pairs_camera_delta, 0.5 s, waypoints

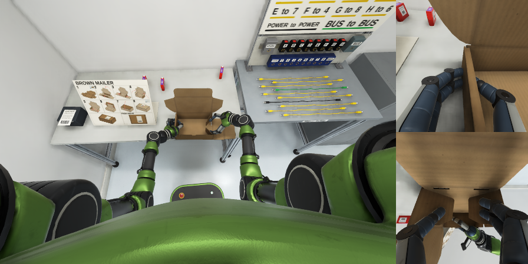R 89 -40 953, -70 32 64, 10 93 -36, 62, tips 0 -40 145, 12 39 147, -12 40 147. L -148 -70 989, 11 -55 83, 99 10 -6, 4, tips 0 17 143, 12 -4 146, -12 -3 147. Base. Camera 1678, 0 -42 -91

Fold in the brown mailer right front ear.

R: position x=-37 y=-2 z=+1 rotation rx=+1.2 ry=-4.6 rz=+3.1 grip=+4 thumb thumb_x=+0 thumb_y=-2 thumb_z=+0 index index_x=+0 index_y=+1 index_z=+0 middle middle_x=+0 middle_y=+2 middle_z=+0 | L: position x=+0 y=+1 z=+1 rotation rx=+1.2 ry=+0.0 rz=+0.3 grip=-4 thumb thumb_x=+0 thumb_y=-23 thumb_z=-12 index index_x=+0 index_y=+20 index_z=-12 middle middle_x=+0 middle_y=+18 middle_z=-9 | base forward=+0 left=+0 turn_left=+0.0
